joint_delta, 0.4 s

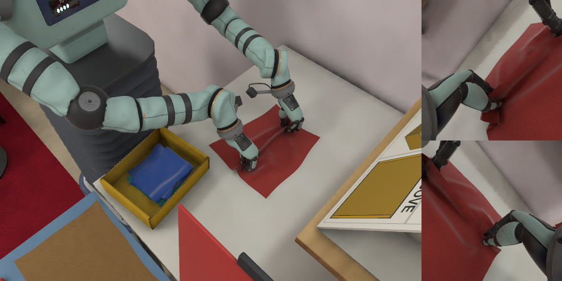R joints 64 0 -74 53 44 -76 102, 521 92 14, -2 0 -100, 100 -3 -2, 0, tips 13 32 106, 18 43 106, 4 43 106. L joints 23 28 -17 84 41 -68 34, 541 260 13, 2 0 -100, -99 12 -2, 0, tips 12 -28 105, 18 -39 104, 4 -39 106. Torso joints 314. Base. Camera 773 -317 780, -40 43 -81, 74 67 -1

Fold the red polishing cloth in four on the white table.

R500506504516503485505501t502520493i499488495m500495497 L498502502506502495502500t502482494i499510495m500506497 B500500500
